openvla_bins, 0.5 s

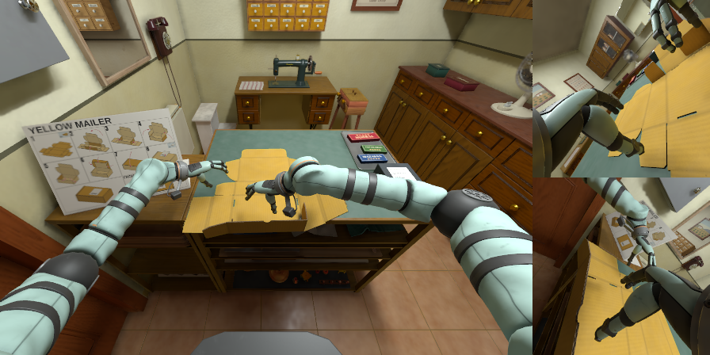R -16 81 588, -12 66 74, -87 -43 25, 81, tips 12 -8 104, 18 87 105, 3 87 105. L -175 1 692, 42 43 80, -72 69 1, 64, tips 13 -1 105, 18 -78 106, 3 -78 105. Base. Head 0 40. Camera 565, 0 -71 -70

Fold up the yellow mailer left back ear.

123 161 164 130 149 153 254 128 126 127 128 129 128 128 130 128 111 139 165 142 128 99 174 128 126 128 128 131 128 128 130 128 128 128 128 128 128
